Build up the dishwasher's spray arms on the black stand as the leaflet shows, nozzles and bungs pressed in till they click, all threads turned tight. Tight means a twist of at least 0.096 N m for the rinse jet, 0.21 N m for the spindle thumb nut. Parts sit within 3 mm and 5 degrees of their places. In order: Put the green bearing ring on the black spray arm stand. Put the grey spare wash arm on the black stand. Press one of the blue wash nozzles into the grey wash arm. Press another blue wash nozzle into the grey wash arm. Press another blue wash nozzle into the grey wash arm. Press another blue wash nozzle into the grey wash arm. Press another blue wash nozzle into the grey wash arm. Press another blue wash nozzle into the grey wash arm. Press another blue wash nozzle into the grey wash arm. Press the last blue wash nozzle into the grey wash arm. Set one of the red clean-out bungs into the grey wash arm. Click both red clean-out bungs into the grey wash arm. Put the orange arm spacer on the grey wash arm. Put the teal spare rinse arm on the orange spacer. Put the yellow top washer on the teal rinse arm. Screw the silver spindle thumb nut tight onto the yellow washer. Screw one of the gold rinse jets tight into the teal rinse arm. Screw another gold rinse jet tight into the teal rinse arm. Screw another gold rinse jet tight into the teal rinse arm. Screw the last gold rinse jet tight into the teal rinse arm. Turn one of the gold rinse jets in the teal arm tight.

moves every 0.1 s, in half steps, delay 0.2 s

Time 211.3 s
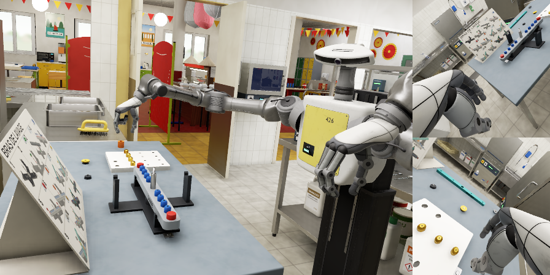C513 R418582607501600500408500460029t514520634i516582635m507547580r489543571e519549655 L572556403500600500599500512036t514476634i525423635m507423635r489423631e673550397

R467518587
R471522577503502501500
R480530555
R490536530501502502500
R497534514
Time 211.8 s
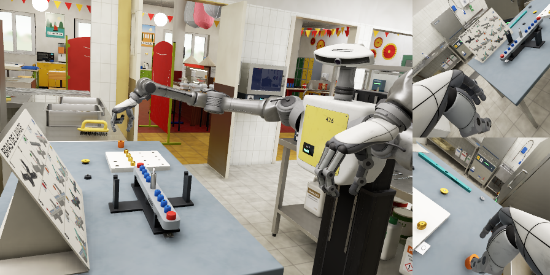C513 R409588632501600500408500462029t514520634i516582635m507547580r489543571e517550652 L572556403500600500599500512036t514476634i525423635m507423635r489423631e673550397

R500524504
R503512501
hold
hold
R502498499
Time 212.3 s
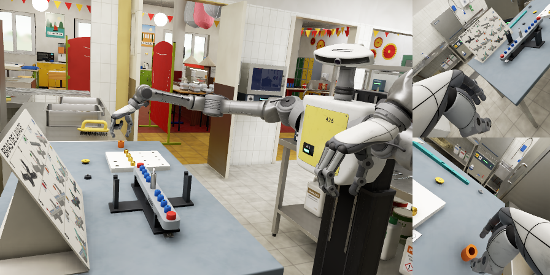C513 R407596636500600500407500462029t514520634i516582635m507547580r489543571e517553651 L572556403500600500599500512036t514476634i525423635m507423635r489423631e673550397

hold
R504502499
R506512500
R507520502
R504526500
R504526499
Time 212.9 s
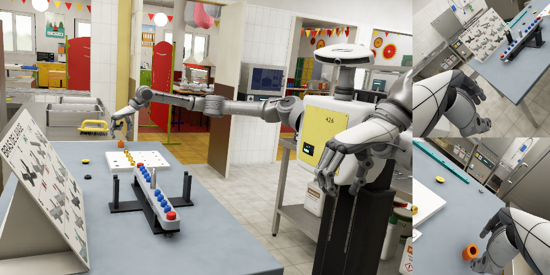C513 R407597636500600500407500462029t514520634i516582635m507547580r489543571e517554652 L572556403500600500599500512036t514476634i525423635m507423635r489423631e673550397

R502518499
R503510501
hold
hold
hold
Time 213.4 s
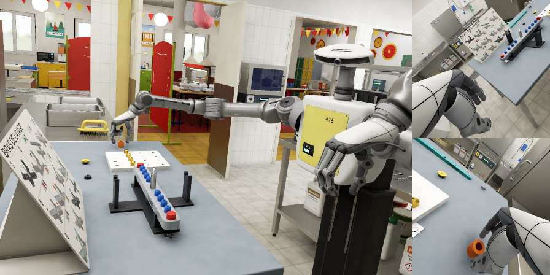C513 R407603636500600500407500462029t514520634i516582635m507547580r489543571e517557652 L572556403500600500599500512036t514476634i525423635m507423635r489423631e673550397

hold
hold
R504498499
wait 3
Rt500503500i500497500
Rt501504500i500495500
Rt501504500
Rt501504500i500495500
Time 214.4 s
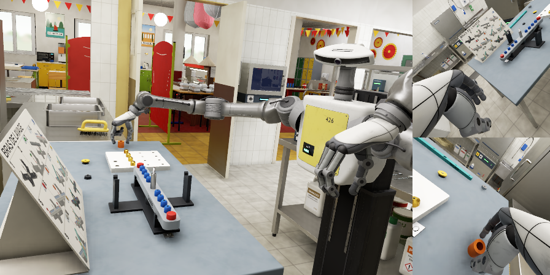C513 R407603636500600500407500462028t514520634i516581635m507547580r489543571e518557652 L572556403500600500599500512036t514476634i525423635m507423635r489423631e673550397

Ri500495500
Rt501503500i500495500
Rt501503500i500495500
Rt501503500i500495500
Rt501503500i500495500
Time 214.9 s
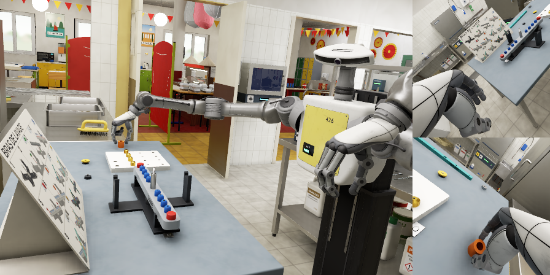C513 R407603636500600500407500462018t515526634i517574635m507547580r489543571e518557652 L572556403500600500599500512036t514476634i525423635m507423635r489423631e673550397

Rt500500501i500499500
Rt500505499i500494498m500500499
Rt501512497i502488496m500500497r500500497
Rt501517495i502484495m500500496
Rt501517495r500500497
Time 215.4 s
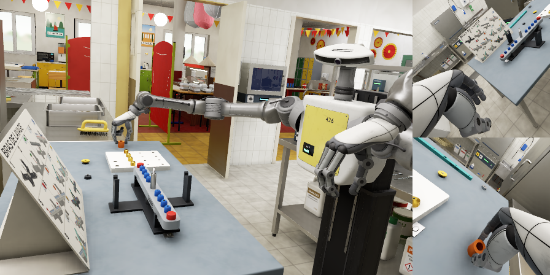C513 R407603636500600500407500462014t515528634i516569635m507547580r489543571e518557652 L572556403500600500599500512036t514476634i525423635m507423635r489423631e673550397

R502488499t501517495i502484495m500500497r500500497e497486497
R504472499t501516496m500500497r500500497e493480498
R505454492t501516496m500500497r500500497
R511446479t501516496m500500497r500501497
R519448461t501516496m500500497r500501497
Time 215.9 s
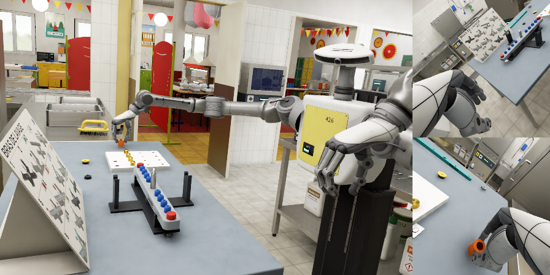C513 R407602636500600500407500463012t515530634i516568635m507547575r489543566e518554652 L572556403500600500599500512036t514476634i525423635m507423635r489423631e673550397

R527458436500498500500t501516495m500500497
R535466418499496498500t501517495m500500497r500501498
R539468411499496498500t501517495m500501497
R541470405500496500500t501516496r500502499
R541472404500496500500t501516496
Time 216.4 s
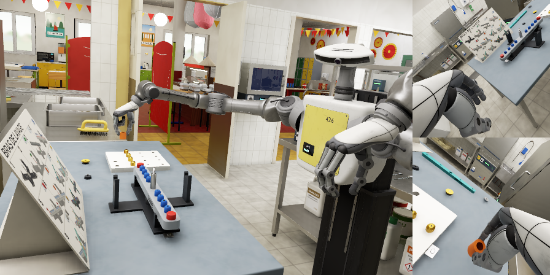C513 R413589622500600500408500461012t515530634i516568635m507547570r489545562e520551656 L572556403501600500599499512036t514476634i525423635m507423635r489423631e673550397

R541472404497494499500t501516496
R541472404t501517495
R541474404499496498500t501517495e482496475
R539474406500496500500t501517495e478496470
R539474404500496500500t501516496e479498467
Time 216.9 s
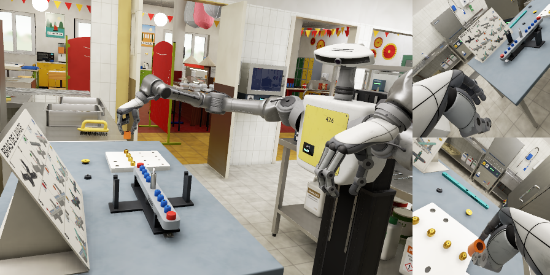C513 R424581596500600500409500458013t515529634i516568635m507548568r489546561e519550655 L572556403501600500599499512036t514476634i525423635m507423635r489423631e673550397

R541476404499494498500t501516496
R541476404t501516496
R541478405499496498500t501517495
R539478406500496500500t501517495
R539480404498494501500t501517495
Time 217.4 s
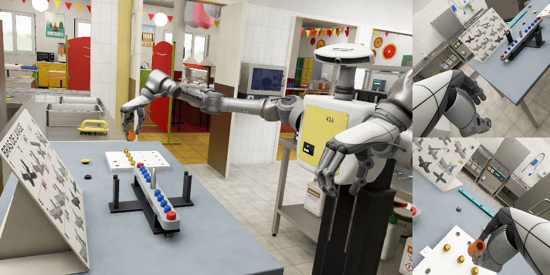C513 R434575569500600500411500455013t515529634i516568635m507548568r489546561e513549645 L572556403500600500599499512036t514476634i525423635m507423635r489423631e673549397

R541480404t501516496
R541482405499496498500t500516496
R541482405500496500500t500516495
R541482405500496500500t500517495e477490427
R541484405500494500500t500517495
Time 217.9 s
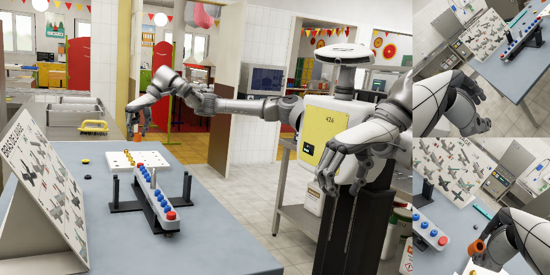C513 R445570542500600500413500451013t515529634i516568635m507548568r489546561e505550629 L572556403500600500599500512036t514476634i525423635m507423635r489423631e673550397

R539484406t500516496
R539484404498496501500t500516496
R541488405498496501500t500516495
R541488405498496501500t500517495
R541488405498496501500t500517495
